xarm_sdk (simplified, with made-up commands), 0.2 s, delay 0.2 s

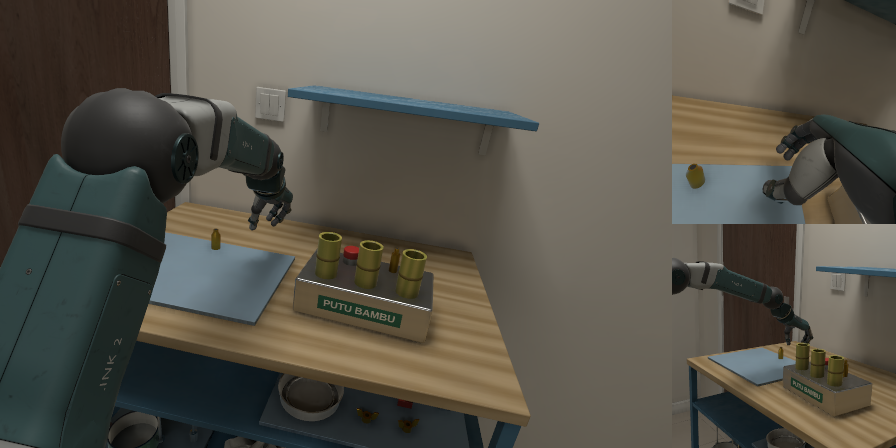R 708 270 113, 7 41 -91, 99 -16 0, 41, tips 15 19 124, 24 75 125, 6 75 126. Camera 39 -225 458, 84 39 -37, 46 -88 12
arm.set_servo_cartesian([708.1, 269.5, 113.1, 179.9, -24.6, 81.1])
arm.set_gripper_position(367)
arm.move_thumb(14.8, 18.6, 124.2)
arm.move_index(23.7, 74.9, 125.1)
arm.move_middle(6.2, 75.2, 125.6)

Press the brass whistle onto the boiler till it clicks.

arm.set_servo_cartesian([693.2, 356.8, 98.2, 179.8, -25.8, 86.9])
arm.set_gripper_position(371)
arm.move_thumb(15.0, 18.4, 124.0)
arm.move_index(23.7, 75.1, 125.1)
arm.move_middle(6.2, 74.7, 124.9)
